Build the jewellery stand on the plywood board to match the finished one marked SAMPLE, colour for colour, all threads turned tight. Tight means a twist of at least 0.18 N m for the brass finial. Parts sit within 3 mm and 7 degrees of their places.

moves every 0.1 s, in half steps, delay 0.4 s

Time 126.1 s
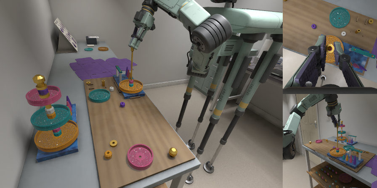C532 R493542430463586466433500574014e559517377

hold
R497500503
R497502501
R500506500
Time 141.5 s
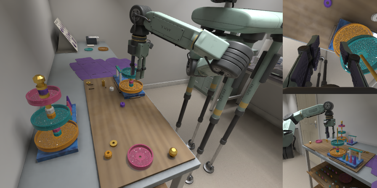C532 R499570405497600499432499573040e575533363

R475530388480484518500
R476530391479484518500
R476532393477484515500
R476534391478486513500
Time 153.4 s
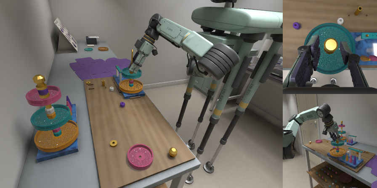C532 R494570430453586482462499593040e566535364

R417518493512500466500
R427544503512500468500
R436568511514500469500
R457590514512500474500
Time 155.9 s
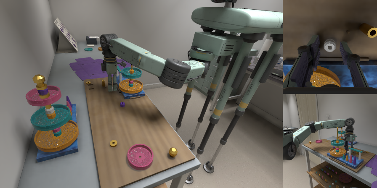C532 R465602429500600500462500592040e535552373

R500500500500500500472
hold
hold
hold
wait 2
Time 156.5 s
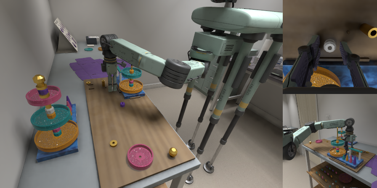C532 R465602429500600500462500592037e535552373

hold
hold
R500492500
R500478500
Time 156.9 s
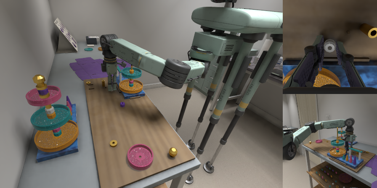C532 R465602429500600500462500592023e535552373

R500456500
R500438500
R502420501
R504406501
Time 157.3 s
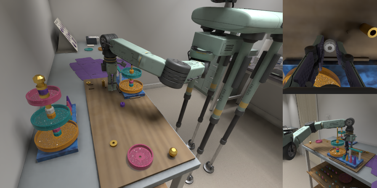C532 R465601429500600500462500592023e535552373

R504398500
R506394500
R513394500
R518394502
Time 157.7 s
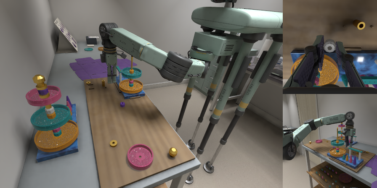C532 R465587429500600500462500592023e535546375

R530398500
R542406501
R558414500
R570422502
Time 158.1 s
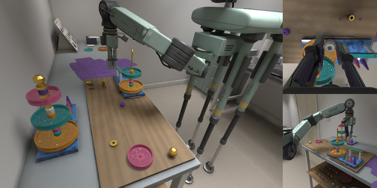C532 R467565429500600500462500592023e536536379

R577436500e551460495
R577454500e558462492
R566476501e551474489
R545494500501502498500e532490488
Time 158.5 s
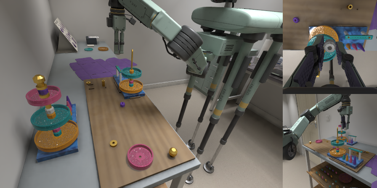C532 R477546429499600500462500592023e540527381

R523504500
R509504499
hold
hold
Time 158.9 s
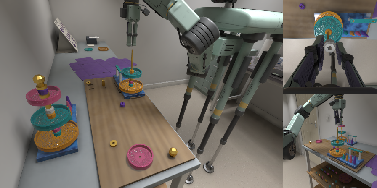C532 R491538430499600500462500592023e551520379

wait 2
R500502500
R498506499
R498510499
R498514499
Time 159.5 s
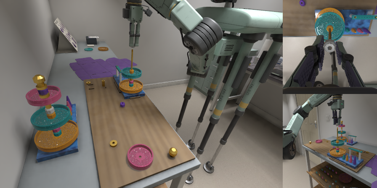C532 R493538430500600500463500593023e553520378

R500514500
R500512500
R500510500
R498512499
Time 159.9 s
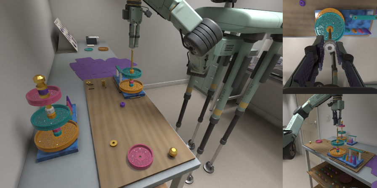C532 R493540430500600500463500593023e553520377

R498512499
R500510500
R500506500
R503504499
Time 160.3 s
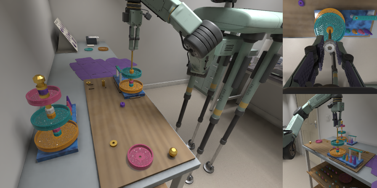C532 R493542430500600500463500593023e553522376

R502502501
R501504503
hold
R499502502
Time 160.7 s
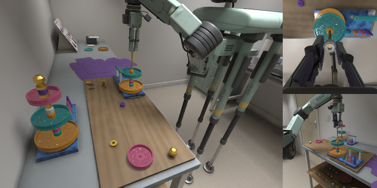C532 R493544430500600500463500593023e553523376

R500502500
R500504500
hold
R500502500
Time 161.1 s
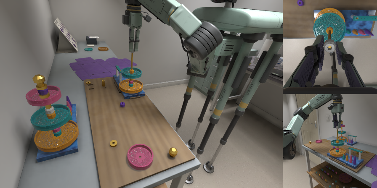C532 R493544430500600500463500593023e553523376

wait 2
R500512500
R500526500
R500544500
R501558498
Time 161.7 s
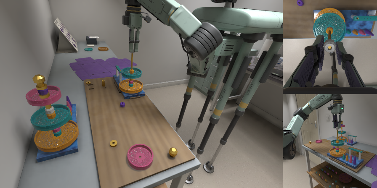C532 R493545430500600500463500593023e553523375

R501568498
R500570500e507528481
R500560500
R500546500
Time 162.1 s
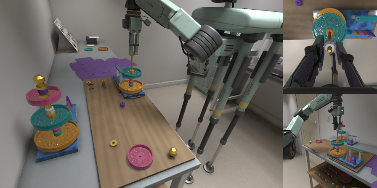C532 R493550430500600500463500593023e553525374

R500530500
R500518500
R500508500
hold
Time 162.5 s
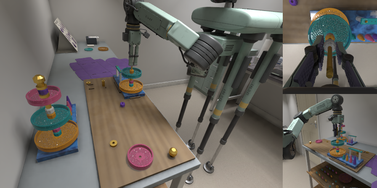C532 R493564430500600500463500593023e554531370

hold
R500500500500500500514
hold
hold
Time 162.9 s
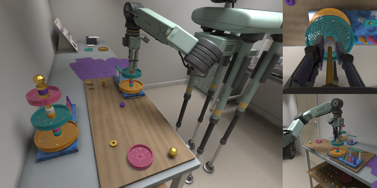C532 R493568430500600500463500593023e554533369

hold
hold
hold
R500494500
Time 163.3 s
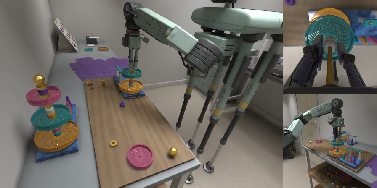C532 R493568430500600500463500593030e554533369

R498482499
R484474498
R460474498
R432488499500496500500
R408508500500492500500
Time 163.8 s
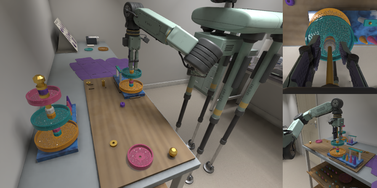C532 R493568430500600500463500593037e554533369

R396528504499482502500
R395544513499472502500
R404558524499464502500
R412568536499462502500
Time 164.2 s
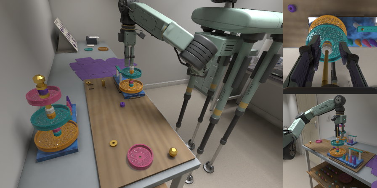C532 R485563429500600500462500592037e549531373

R425576543499468502500
R437580543499478502500
R458572533
R478552520
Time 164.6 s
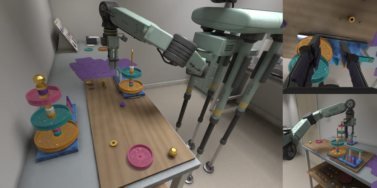C532 R465571432501600500446500584037e535533381

R490532509
hold
hold
R500500500
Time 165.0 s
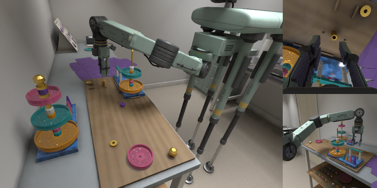C532 R452586440501600500433501575037e524539388

R500500500500498500500
hold
R500500500500500500500
hold
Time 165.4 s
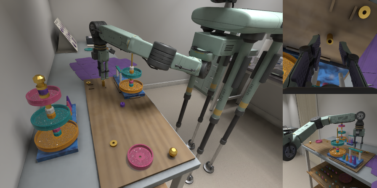C532 R451590441500600500433500574037e523541388

hold
R500514500
R500528500
R500540500
R500544500
R502536501e500510496
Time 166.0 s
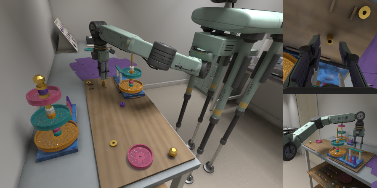C532 R451590441500600500433500574037e523541388

R500524500
R500510500
hold
hold
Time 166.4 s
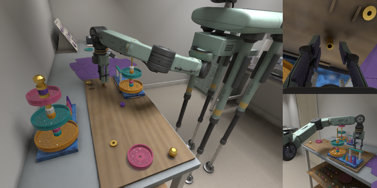C532 R451597441500600500433500574037e523544387

hold
hold
R500500500500500500470
hold
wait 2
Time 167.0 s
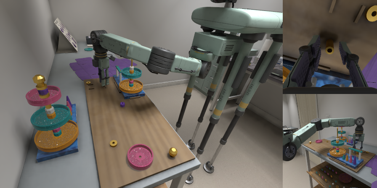C532 R451600441500600500433500574037e523545387

hold
hold
hold
hold
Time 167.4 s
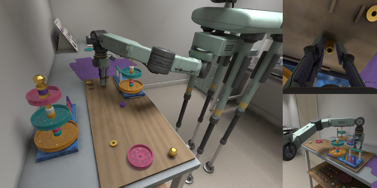C532 R451600441500600500433500574021e523545387

R500492500
R503482499
R510460491
R520436480
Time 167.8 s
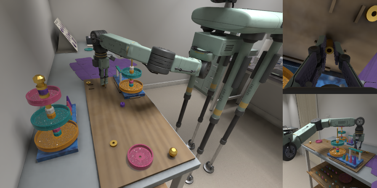C532 R451600441500600500433500574013e523545387

R526414469
R528406465
R528402464500498500500
R531398462500496500500
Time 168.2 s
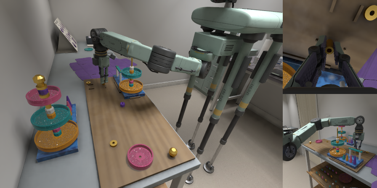C532 R451597440500600500433500574013e524543387

R537398464501492498500
R541402468499490497500
R551404476499488497500
R561410484498488499500
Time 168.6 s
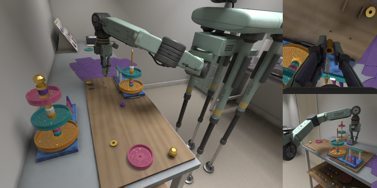C532 R457578434499600500433500574013e530535384

R573416493500488500500e555454495
R584424503501490498500e560456494
R586438510501490498500e552470492
R584450516501492498500e543484488
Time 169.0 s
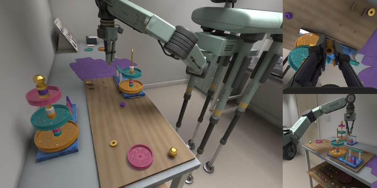C532 R464560428500600500429500570013e539526383

R569464515501494498500e529494490
R551480512
R528494506
hold
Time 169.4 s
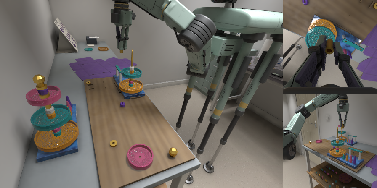C532 R482542427499600500423500564013e550518381

R502502501
hold
hold
hold
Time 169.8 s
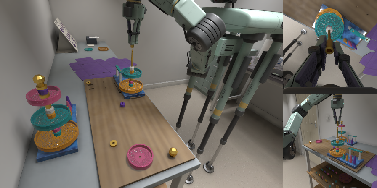C532 R493537429500600500421500562013e556517379

hold
R497506501498500499500
R497510501
R498512499
R500512500
R500512500
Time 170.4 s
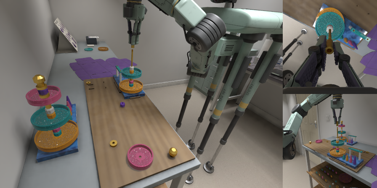C532 R493537430500600500421500561013e556517379

R500512500
R499510497
R499512497
R500510500
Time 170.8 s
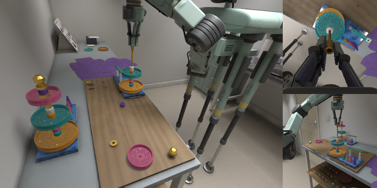C532 R492539430500600499421501561013e555518379

hold
R502502501
hold
R501502503
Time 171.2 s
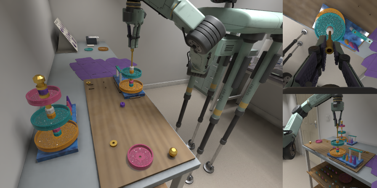C532 R492541430501600499421501562013e555519378

R499502502
R497502501
R498504499
R500504500
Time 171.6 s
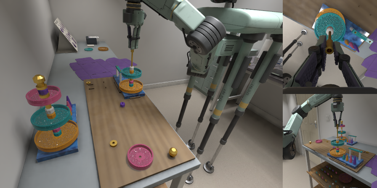C532 R493542430500600499421501561013e556519378

R500504500
hold
hold
R500512500
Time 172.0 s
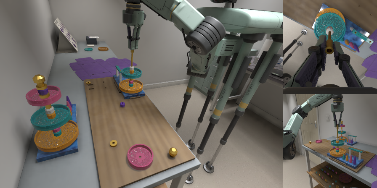C532 R492543430501600499421501562013e555519378

R501528498
R501552498
R500566500
R500564500
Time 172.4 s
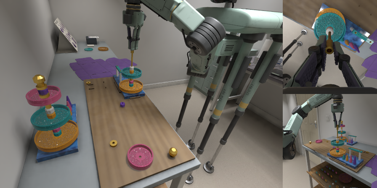C532 R492543430500600499421501561013e555519377

R500552500
R500534500
R500522500
hold
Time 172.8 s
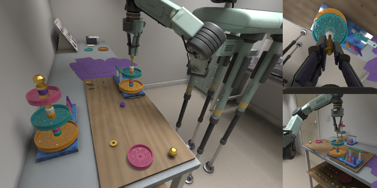C532 R493553430500600499421501561013e556524374

R500502500
hold
hold
R500500500500500500514
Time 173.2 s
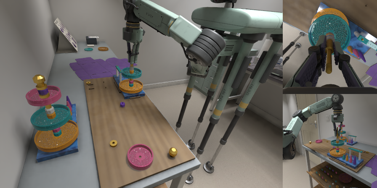C532 R493561430500600499421501561013e556527372

hold
hold
hold
hold
hold
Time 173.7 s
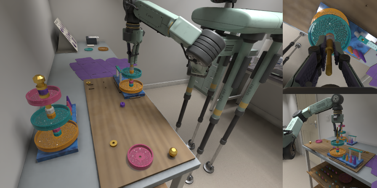C532 R493561430500600499421501561015e556528372

R500494500
R499480497e504486506
R494470487
R486470467
R480482439
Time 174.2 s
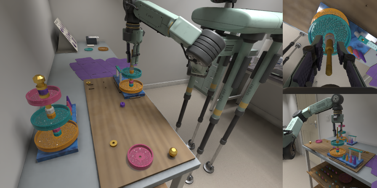C532 R493561430500600499421501561027e556528372

R477498411500502500500
R481516395500504500500
R488526389500504500500
R494534389500506500500
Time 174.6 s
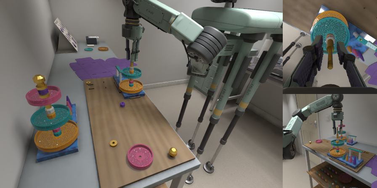C532 R491556427500600499421501562027e556525373

R500538389499506502500e542532473
R509540388497506501500e558508481
R516538388497506501500e559506484
R521538391498508499500e552520481
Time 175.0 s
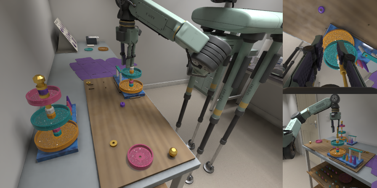C532 R487558407501600500422500563027e560532367

R524540394500508500500e550518484
R529542393500508500500e555506490
R534538397499506502500e550510491
R535538398497506501500
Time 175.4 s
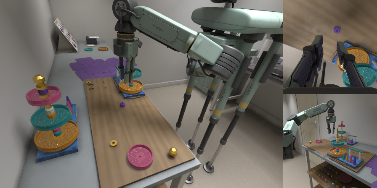C532 R489566384500600500425500567027e571536363

R535540400498506499500
R538542397500506500500
R540542397500504500500
R542544398497504501500
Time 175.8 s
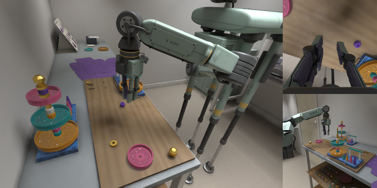C532 R495574362500600500429500571027e581539360

R540544402
R541544406
R539544412500500500500
R531540433
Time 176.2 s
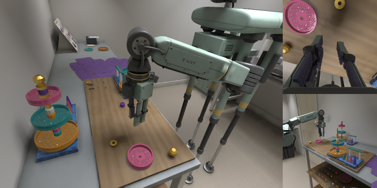C532 R502583342500600501432499573027e588546358

R520530456
R510518478
hold
R501502498
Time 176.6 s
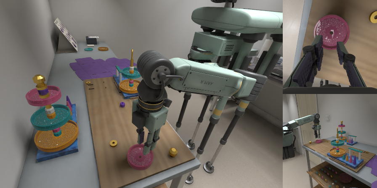C532 R511592322500600501433499574027e592552356

hold
hold
hold
R500508500
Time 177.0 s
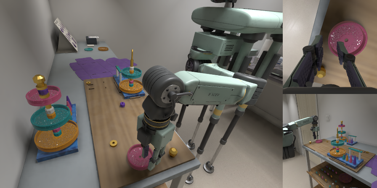C532 R514596316500600501433499574027e592554356

R500516500
R501524498
R501526498
R502522501
R502514501
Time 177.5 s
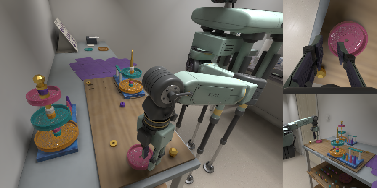C532 R514597316500600500433500574027e593554356

R500506500
hold
hold
hold
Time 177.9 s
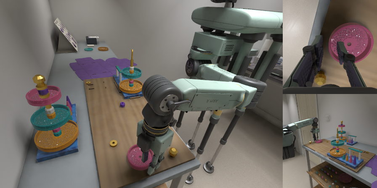C532 R514602316500600500433500574027e593557355

hold
R500500500500500500472
hold
hold
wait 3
